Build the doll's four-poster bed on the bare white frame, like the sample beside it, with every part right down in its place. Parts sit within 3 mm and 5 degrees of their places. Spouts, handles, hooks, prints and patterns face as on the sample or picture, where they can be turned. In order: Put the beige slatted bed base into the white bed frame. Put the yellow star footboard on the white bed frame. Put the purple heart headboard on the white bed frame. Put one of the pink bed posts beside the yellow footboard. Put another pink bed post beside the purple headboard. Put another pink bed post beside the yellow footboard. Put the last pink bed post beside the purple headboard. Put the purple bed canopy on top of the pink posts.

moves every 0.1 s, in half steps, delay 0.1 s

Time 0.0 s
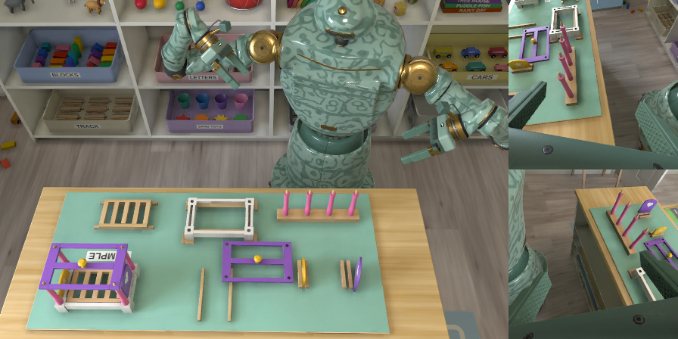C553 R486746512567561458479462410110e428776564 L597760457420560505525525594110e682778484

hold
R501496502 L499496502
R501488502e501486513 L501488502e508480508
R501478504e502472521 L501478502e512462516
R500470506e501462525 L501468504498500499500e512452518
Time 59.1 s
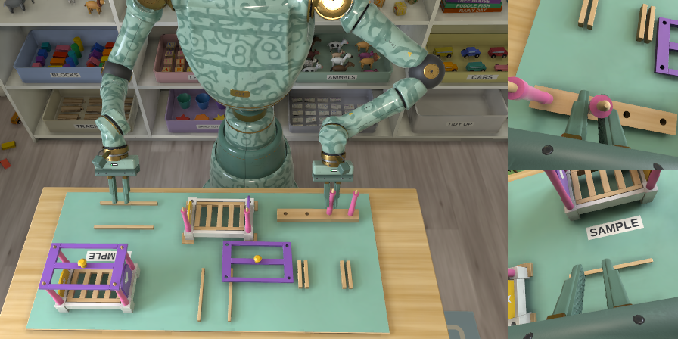C553 R399787433499582442400500502023e388757534 L553801438503584446400503500013e610723493

L466444518
L443448526
L423456533
L412466532e447544459
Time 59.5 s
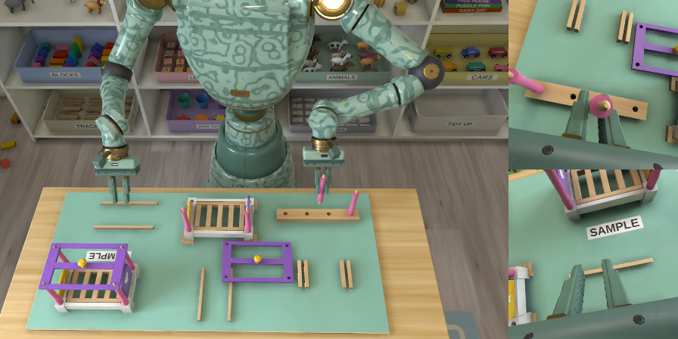C553 R399787433499582442400500502023e388757534 L543790443503584446400503500013e609723491

L407474531499500502500e434550455
L405478528
L404482524
L401486521
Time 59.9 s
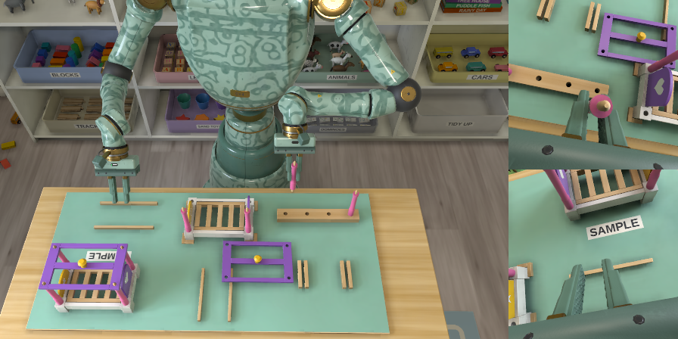C553 R399787433499582442400500502023e388758534 L522784449502584446400502500013e595734482

L400490516
L401492512499498502500
L400494508
L399498506
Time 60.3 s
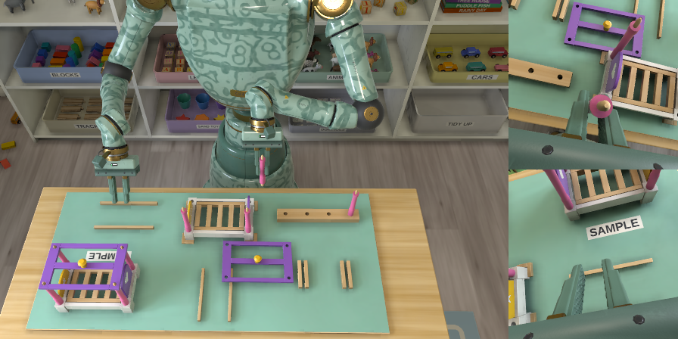C553 R399787433499582442400500502023e388758534 L500783452502584446400502499013e572746477

L398500503
L399502499
L400504494498502501500
L401510490
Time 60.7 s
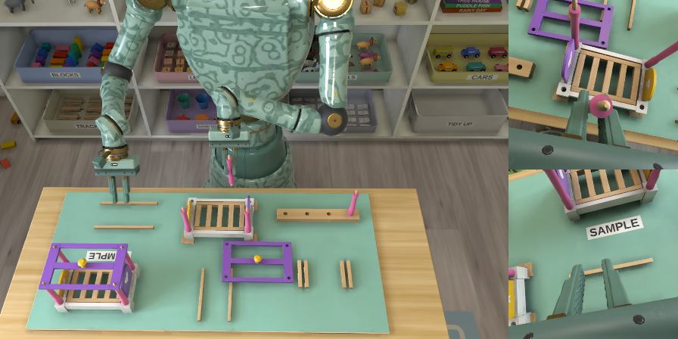C553 R399787433499582442400500502023e388758534 L477783452502584446400503499013e548750476

L400516485
L408522481
L418528480
L445532483
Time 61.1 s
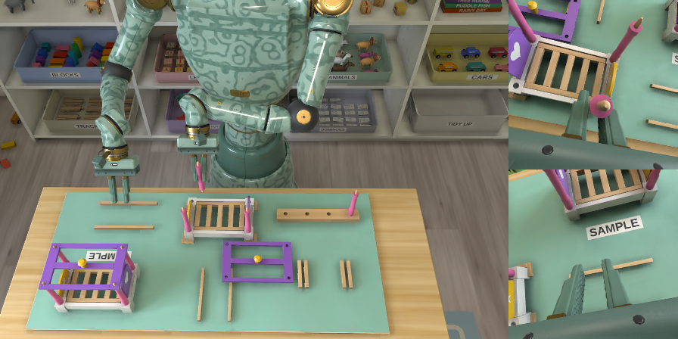C553 R399787433499582442400500502023e388758534 L456788449503584446400503499013e528746475

L468532487
L488520492
hold
hold
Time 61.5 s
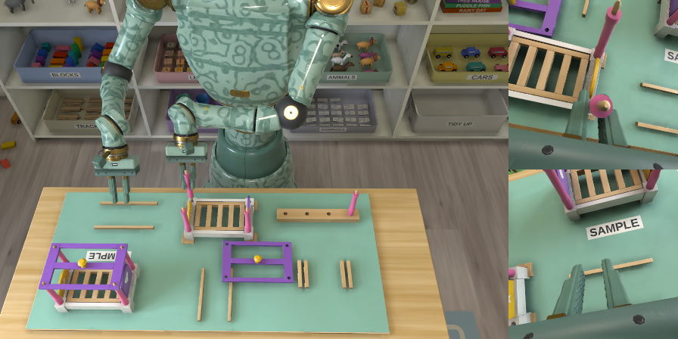C553 R399787433499582442400500502023e388758534 L449793446502584446400502500013e520743476

hold
hold
L501504498
L501508498502502501500
L501510498
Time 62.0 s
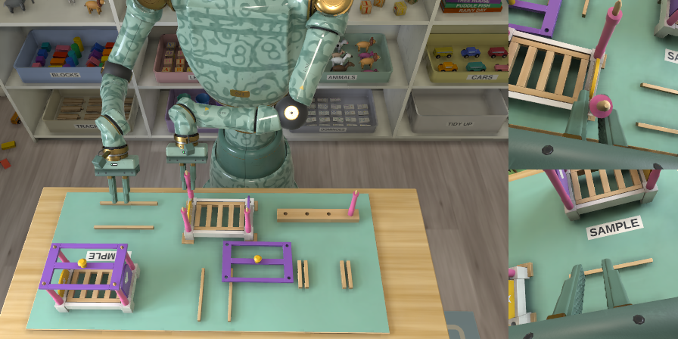C553 R399787433499582442400500502023e387758534 L450794446502584446400502500013e520743476

L502510499
L500510500
L499510502
L500510500
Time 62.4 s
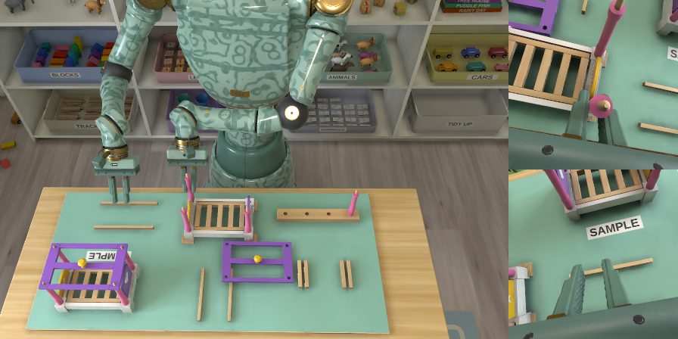C553 R399787433499582442400500502023e387758534 L450796446501584446400501501013e520743476

L501512498
L500512500
L500512500
L500512500
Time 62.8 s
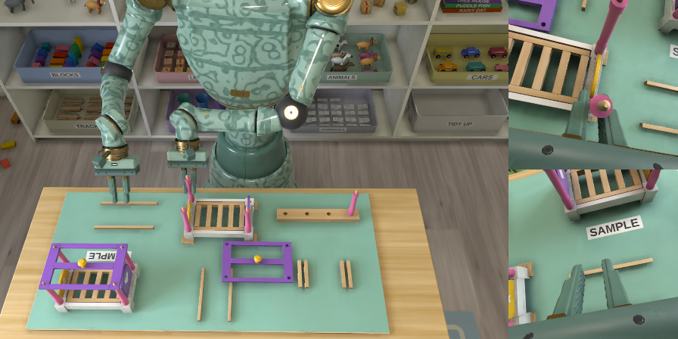C553 R399787433499582442400500502023e387758534 L450798446501584447400501500013e520743476

L501512498
L501514498
L501514498
L501518498500500500500
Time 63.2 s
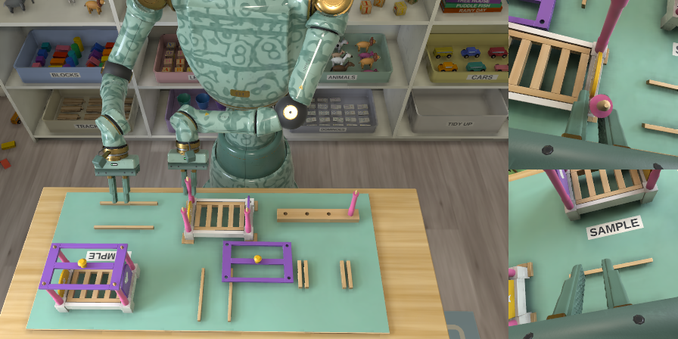C553 R399787433499582442400500502023e388758534 L450800446501584446400502501013e520744476

L501522496
L501526496
L501532496
L501536496
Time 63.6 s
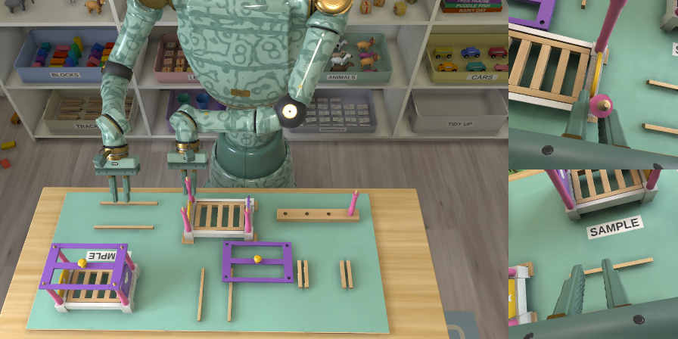C553 R399786433499581442400500502023e388758534 L449800446501584446400502501013e519743477

L499502498502500501500
L501500498
hold
hold
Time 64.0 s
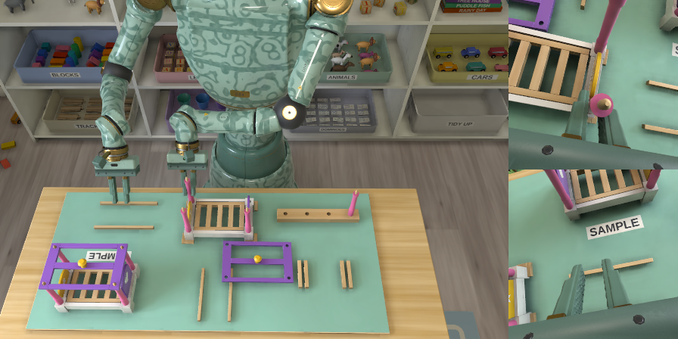C553 R399787432499582442400500502023e387758534 L449800445501584446400502501013e519744477

hold
hold
hold
hold
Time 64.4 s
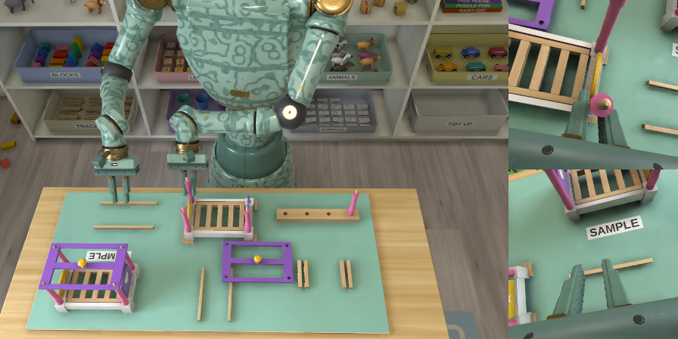C553 R399787433499582442400500502023e387758534 L449800446501584446400502501013e519744477

hold
L501500502502500501520
hold
hold
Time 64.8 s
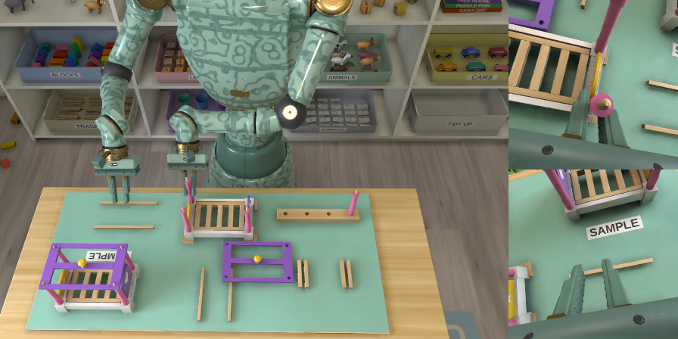C553 R399787433499582442400500502023e387758534 L449800446501584446400502501024e520744477

hold
L500494506
L502480521
L506466533
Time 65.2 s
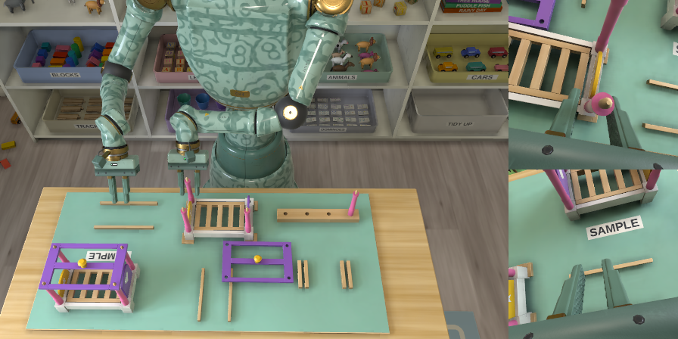C553 R399787433499582442400500502023e387758534 L449800446501585447400501501033e520744477

L508458539
L524454535
L552456522500498500500
L579462505
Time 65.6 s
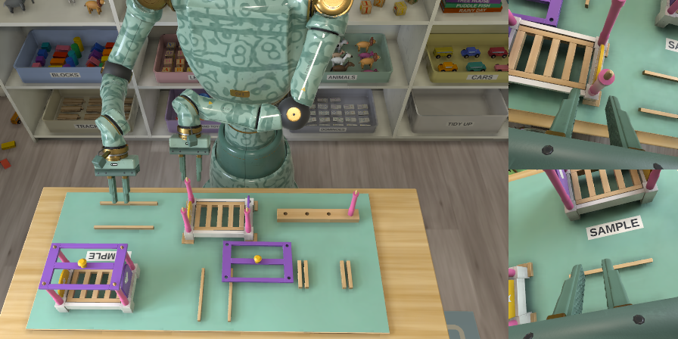C553 R399787433499582442400500502023e387758534 L452791454500585447400501501033e523747479

L598470491
L606480485e596508491
L608486484
L609490482
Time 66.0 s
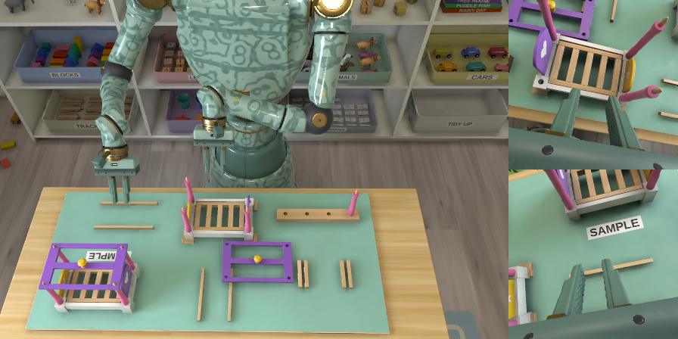C553 R399787433499582442400500502023e388757534 L474784453500584446400501501033e547751477

L611494482
L610498484
L609500486
L609502486
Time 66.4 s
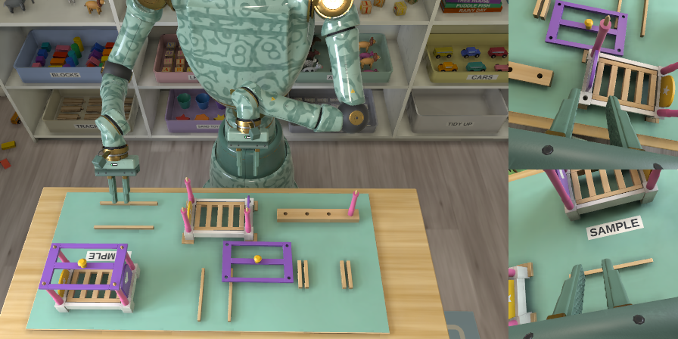C553 R399787433499582442400500502023e388757534 L495782450500584446400501501033e565748477

L609502488501500498500
L608504490
L608506492
L607510496
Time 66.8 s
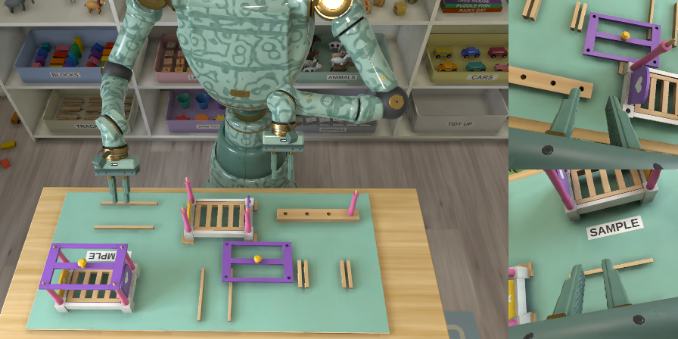C553 R399787433499582442400500502023e388757534 L519782448501584446400501501033e590737481

L606512498
L606514498
L606518500
L603524501
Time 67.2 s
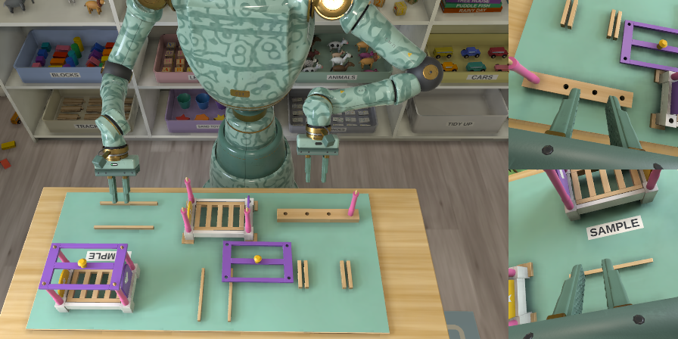C553 R399787433499582442400500502023e388757534 L543784447501584446400501501033e610722493

L596530499
L577536498502500501500
L552536493
L527528491
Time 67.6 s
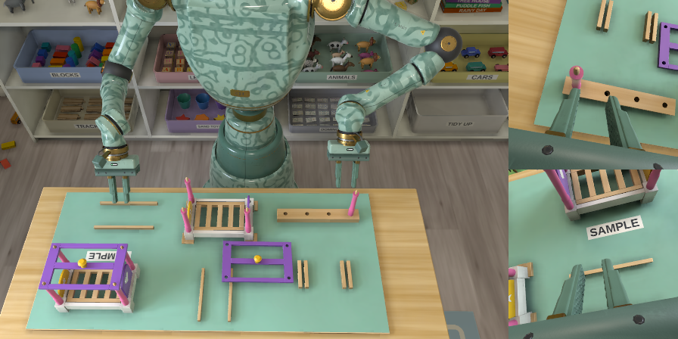C553 R399787433499582442400500502023e388757534 L564791446501584446400501501033e619709504

R500500500 L509514496
hold
hold
hold
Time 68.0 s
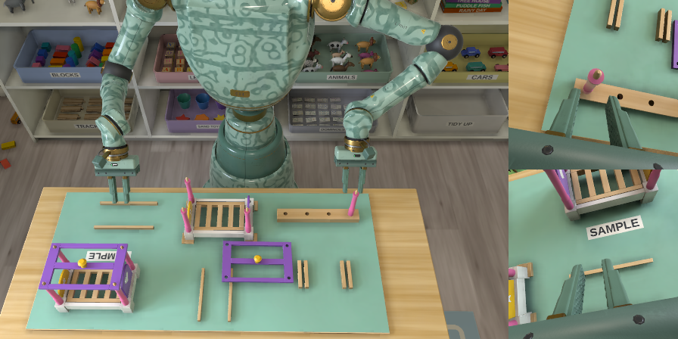C553 R399787433499582442400500502023e388757534 L568795445501584446400501501033e620709504

L501492504499500498500
L504488509497500497500
L502490509
hold
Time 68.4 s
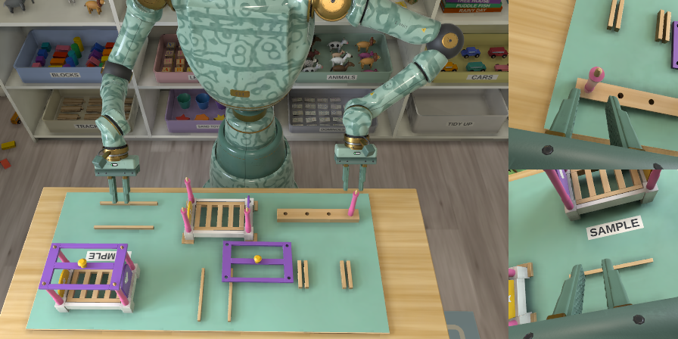C553 R399787433499582442400500502023e388757534 L568793447502584445400503501033e620708505

hold
hold
L504518486
L505534474
L504536470
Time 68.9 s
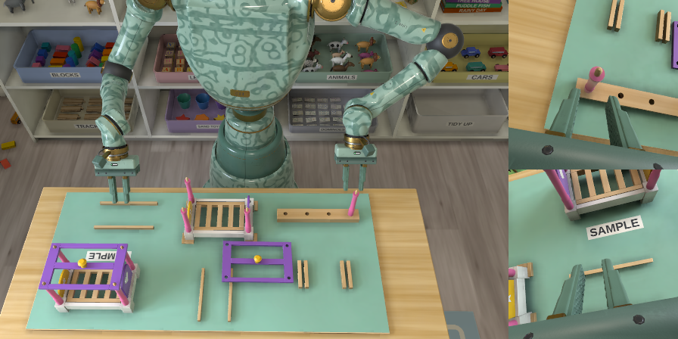C553 R399787433499582442400500502023e388757534 L569794445502584445400503501033e620709505

L502532469
L501526473
L499518481
L498510491
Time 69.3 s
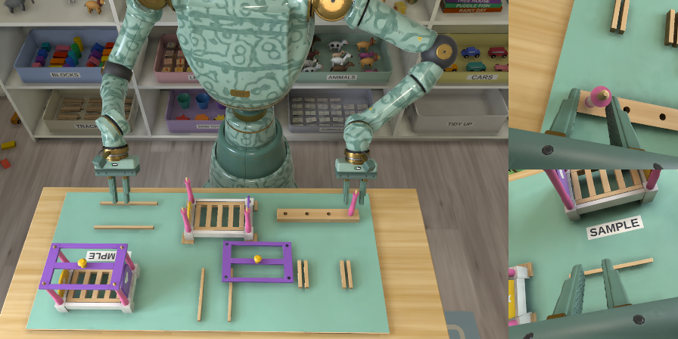C553 R399787433499582442400500502023e388757534 L570802439502584445400503501033e617715501

hold
hold
L502498501500500500467
hold
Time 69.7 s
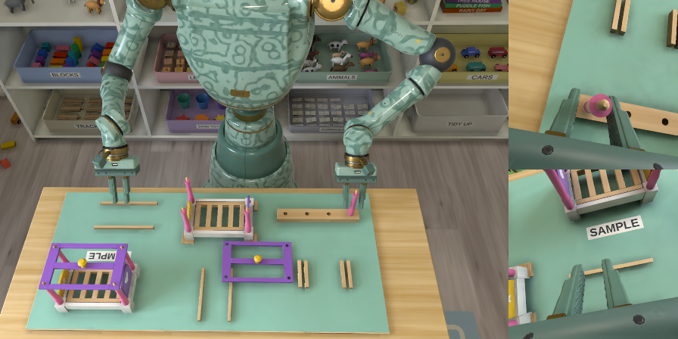C553 R399787433499582442400500502023e388757534 L569803438502584445400503501033e616716501

hold
hold
hold
hold
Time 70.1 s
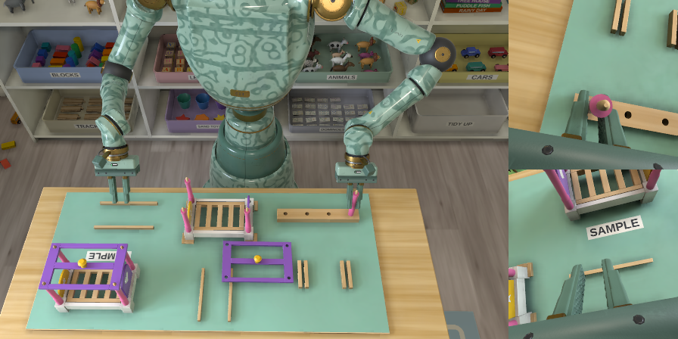C553 R399787433499582442400500502023e388757534 L570803437502584445400503501013e616716501

L499480502
L493458502
L470446502
L447446504
